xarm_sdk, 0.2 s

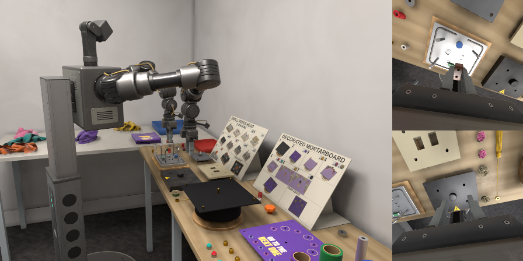R 417 -292 167, 0 0 -100, -28 -96 0, 46. L 476 9 151, 0 0 -100, -12 -99 0, 17. Base. Camera -367 -1460 611, 56 80 -23, 82 -57 1
right.set_servo_cartesian([416.6, -291.6, 166.5, -179.9, 0.2, -16.2])
right.set_gripper_position(354)
left.set_servo_cartesian([475.6, 8.6, 150.6, -179.9, 0.1, -6.6])
left.set_gripper_position(133)
base.move(0.0, 0.0, 0.0)

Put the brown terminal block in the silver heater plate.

right.set_servo_cartesian([417.1, -290.4, 166.5, -179.9, 0.2, -16.2])
left.set_servo_cartesian([475.5, -6.1, 103.4, -179.9, 0.1, -14.3])
left.set_gripper_position(58)
